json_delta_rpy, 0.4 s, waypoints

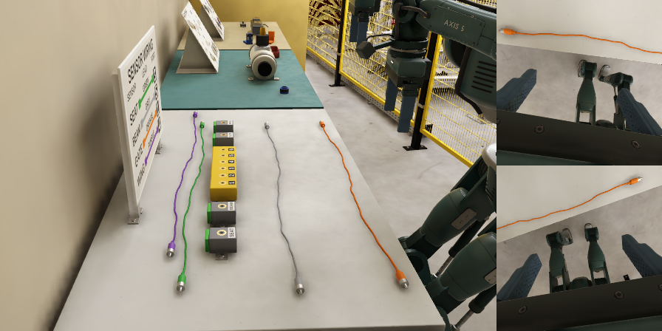R 403 -104 319, 0 0 -100, 0 -100 0, 110. L 370 249 248, 0 0 -100, 0 -100 0, 110. Base. Camera 616 1124 568, 5 -89 -45, -100 -6 0

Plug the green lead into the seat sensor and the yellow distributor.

{"base": {"forward": 9.0, "left": 1.5, "turn_left": 0.3}}
